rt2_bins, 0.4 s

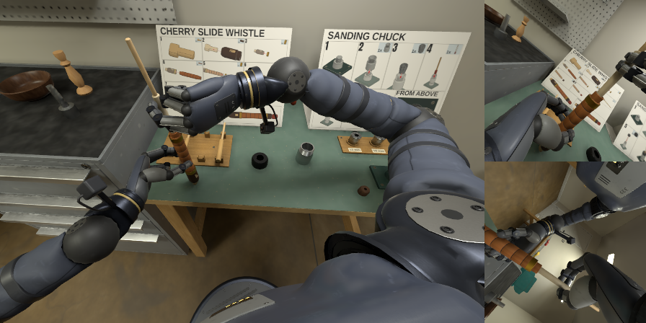R 435 -35 1131, 73 68 -5, -68 73 -6, 7, tips 15 35 124, 24 57 125, 7 57 125, -10 43 56, -22 42 51. L 440 -39 978, 12 -96 -25, -99 -12 -1, 20, tips 15 -29 124, 23 -64 125, 6 -65 125, -10 -43 56, -22 -42 51. Base. Camera 117 -34 1338, 55 -28 -79, -45 -89 0

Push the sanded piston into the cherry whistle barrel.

0 126 127 126 133 122 128 255 128 128 128 128 128 128 128 128 128 128 128 128 128 128 128 128 128 128 128 128 128 241 128 128 128 128 128 128 128 128 128 128 128 128 128 128 128 128 128 128
